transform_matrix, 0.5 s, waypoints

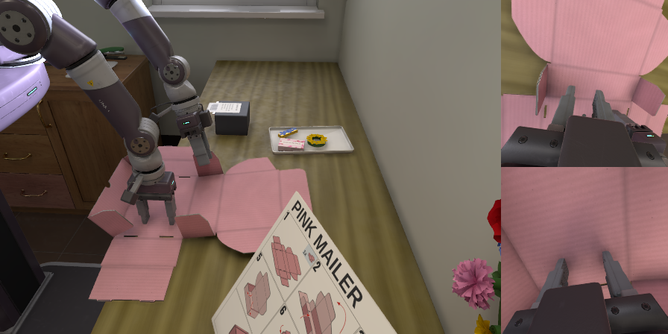R 483 -108 795, 0 0 -100, 100 -1 0, 55. L 581 19 888, 28 -21 -94, 0 -98 22, 30. Base. Camera 747 -734 1383, -5 82 -57, 100 6 -1
right matrix: 0.005 1.000 0.002 0.483 1.000 -0.005 -0.002 -0.108 -0.002 0.002 -1.000 0.795; gripper: 0.055
left matrix: 0.961 0.005 0.276 0.581 0.065 -0.976 -0.207 0.019 0.269 0.217 -0.938 0.888; gripper: 0.030
base: 0.000 0.000 0.000

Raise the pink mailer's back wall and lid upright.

right matrix: 0.005 1.000 0.010 0.482 1.000 -0.005 -0.003 -0.109 -0.003 0.010 -1.000 0.781
left matrix: 0.749 -0.606 0.267 0.599 -0.591 -0.794 -0.141 0.046 0.298 -0.052 -0.953 0.889; gripper: 0.000
